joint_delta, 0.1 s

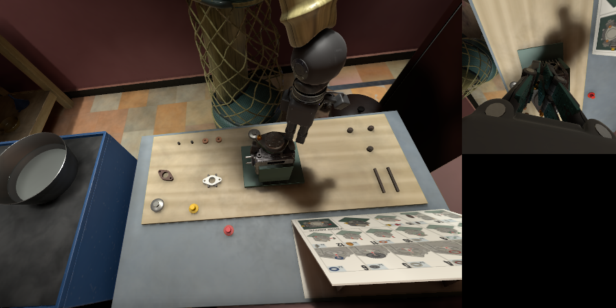R joints 141 27 -14 105 161 32 -31, 661 -527 181, 0 1 -100, 32 -95 -1, 9. Torso joints 743. Camera 785 -843 670, -39 29 -87, 74 67 -10

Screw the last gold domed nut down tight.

R497491494501511494521498
